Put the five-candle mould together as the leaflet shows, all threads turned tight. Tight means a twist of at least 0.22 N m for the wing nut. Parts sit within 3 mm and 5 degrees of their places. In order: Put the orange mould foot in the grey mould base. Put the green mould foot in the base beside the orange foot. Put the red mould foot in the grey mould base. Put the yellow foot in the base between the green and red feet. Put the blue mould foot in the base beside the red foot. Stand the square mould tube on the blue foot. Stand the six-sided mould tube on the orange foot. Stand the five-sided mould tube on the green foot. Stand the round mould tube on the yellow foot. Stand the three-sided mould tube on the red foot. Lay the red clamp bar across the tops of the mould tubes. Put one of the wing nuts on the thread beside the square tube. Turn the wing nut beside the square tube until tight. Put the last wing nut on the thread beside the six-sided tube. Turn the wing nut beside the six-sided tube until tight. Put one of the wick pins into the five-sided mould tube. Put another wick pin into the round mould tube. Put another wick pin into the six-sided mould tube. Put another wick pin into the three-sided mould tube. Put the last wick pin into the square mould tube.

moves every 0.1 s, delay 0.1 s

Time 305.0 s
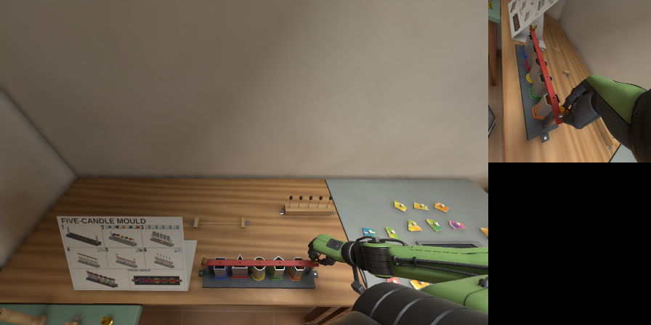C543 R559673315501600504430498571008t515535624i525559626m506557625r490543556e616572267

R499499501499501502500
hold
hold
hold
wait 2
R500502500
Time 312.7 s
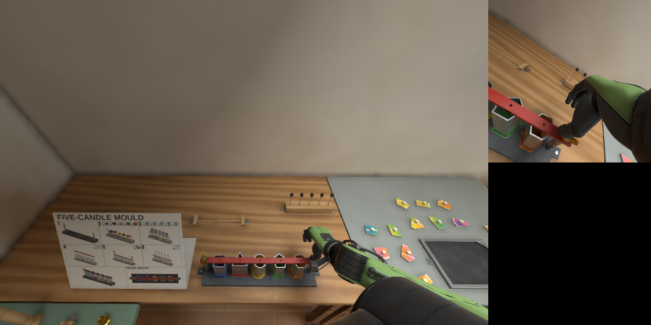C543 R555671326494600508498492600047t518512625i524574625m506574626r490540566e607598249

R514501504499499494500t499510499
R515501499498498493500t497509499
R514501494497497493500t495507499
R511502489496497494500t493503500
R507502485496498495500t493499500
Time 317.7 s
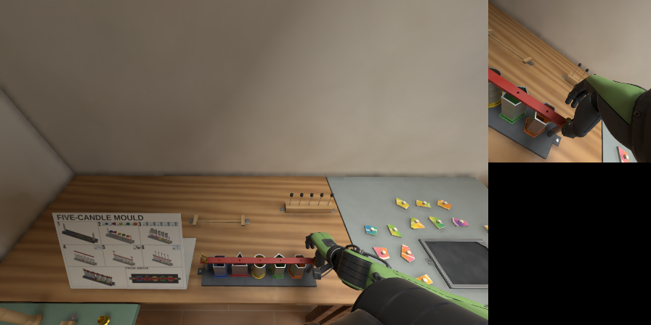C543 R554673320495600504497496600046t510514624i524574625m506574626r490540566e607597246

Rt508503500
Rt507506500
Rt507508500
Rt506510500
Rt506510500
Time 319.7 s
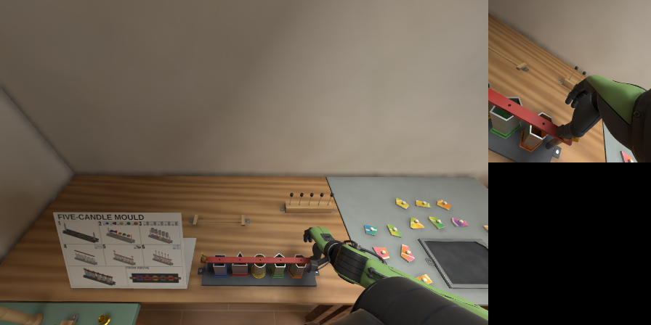C543 R554672325493599507500493600049t518510625i524574625m506574626r490540566e607599248

Rt499529495
Rt499531494
Rt499532494
Rt499533493
Rt499533493
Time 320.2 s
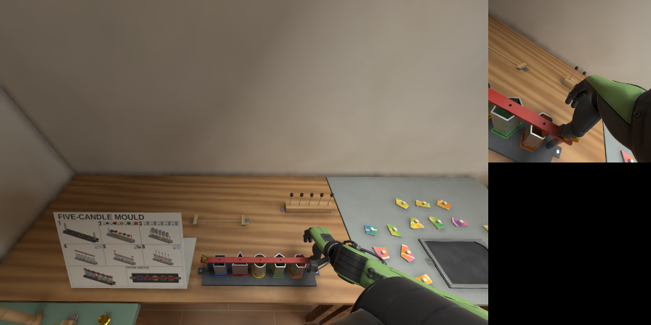C543 R554672325493599507500493600047t516512625i524574625m506574626r490540566e606599248

R504500510501500498500t499534492
R507500516t499535491
R508500516502500498500t499536491
Rt496538490
hold
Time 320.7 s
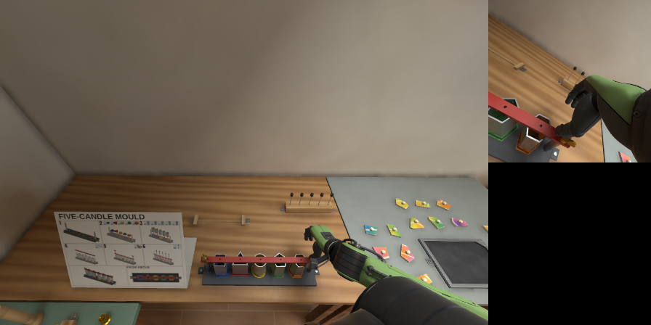C543 R556672327494599508501492600050t520509625i524574625m506574626r490540566e607599250

Rt493541490
Rt492542489
hold
Rt491543489
R503501507500499499500t491543488
R500502502499499500500t490543488
R498501497499498501500t490543488
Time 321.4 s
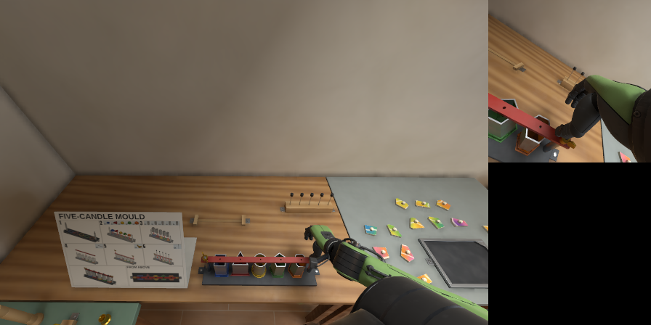C543 R555672327494600508501492600048t518511625i524574625m506574626r490540566e606600249

R496499493499496501500t492540488
R497496496499496500500
R499494499500496499500t496531489
Rt498527491
Rt498524492
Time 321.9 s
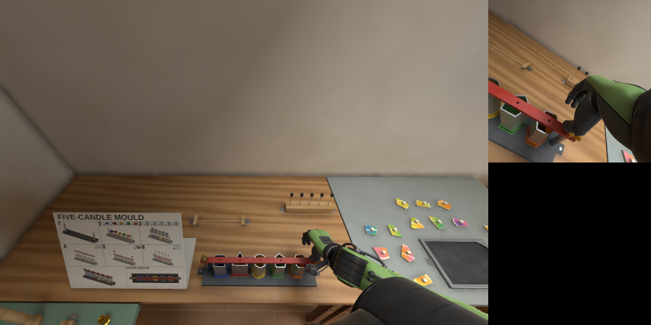C543 R552672322493600506497494600033t510526623i524574625m506574626r490540566e607599247

R502497504t499522493
Rt499521493
R502496504500499499500t501520495i500499500m500498500
R502491504500498498500t503505500i500496500m500495500
R501483504500497496500t503501501m500495500
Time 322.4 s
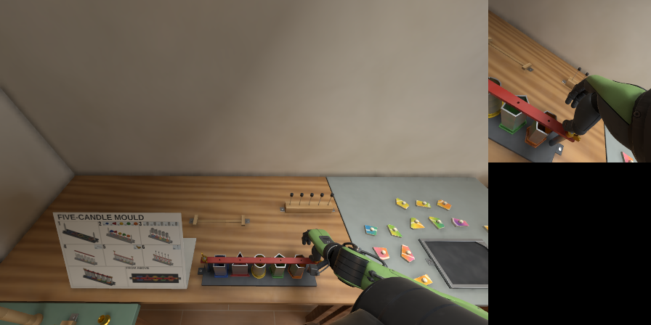C543 R552671322494600506496494600033t513525624i524573625m506572626r490540566e608597248

R506480507500497496500t502500500i500496500m500495499
R514483511499499496500i500496501m500497500
R524487519499500495500t501503500i500499500m500498500
R533490529499500494500t501499500
R536493537500500493500t501504499i500496499m500497499
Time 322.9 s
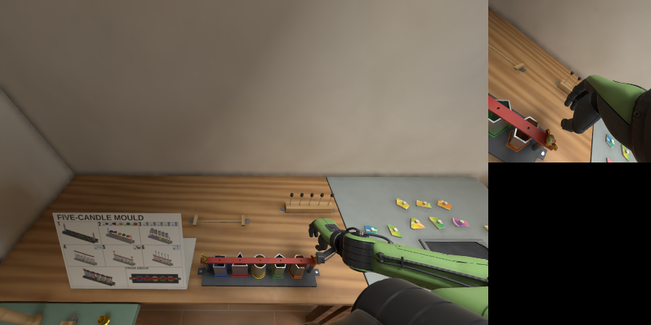C543 R561663330501600505493495600025t515527624i524569625m506567625r490540566e615575269

R526496530501501495500t500499500i500499500m500499500
R511498514t500504500i500499500m500498500
Rt501511498i499497499m500495498r500500497
Rt500499500i500500501m500501500r500499500
Rt500496501i500500501r500500501
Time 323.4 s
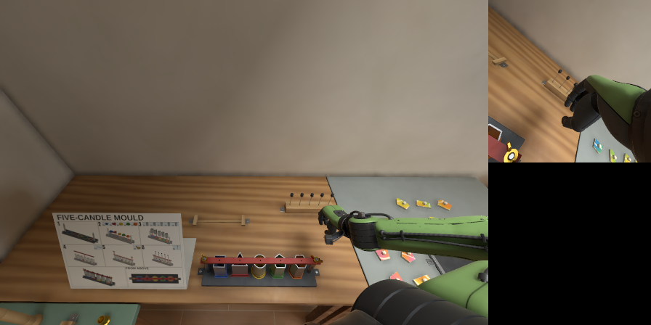C543 R568661338506600506494494600015t516534623i523565625m506563624r490540564e614567278

hold
hold
hold
R500499500
hold
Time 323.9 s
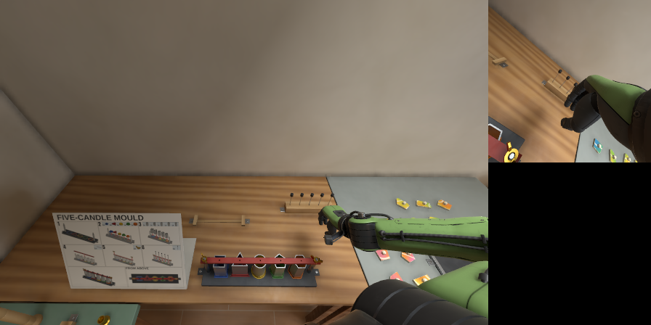C543 R568661338506600506494494600024t515527624i523567626m506567625r490540566e614567277

hold
R504499506501500499500
R509498513502500498500
R512498520503499499500
R513498525504498500500
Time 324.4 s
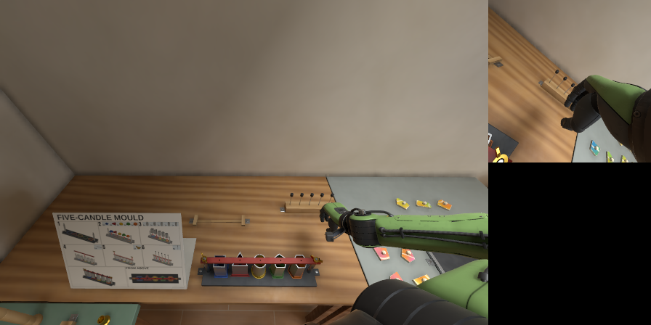C543 R571661342507599509493492599024t515527624i523567626m506567625r490540566e614566279

R511495528504498502500
R509492528504498503500
R509490528503497503500
R512490527502496502500
R516491525500497501500
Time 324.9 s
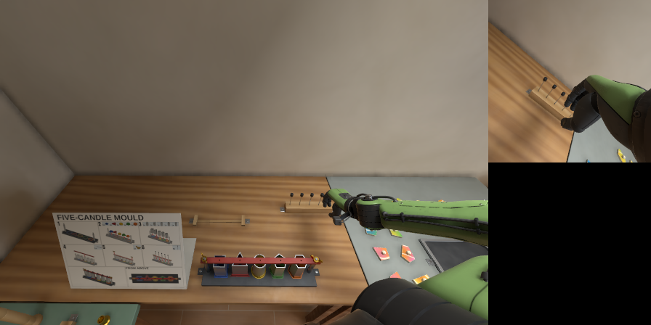C543 R578656358502599514488486598024t515527624i523567626m506567625r490540566e612563283

R519493522498498501500
R518492521496497501500
R514491521495497502500
R509488522495496504500
R507485521496496505500
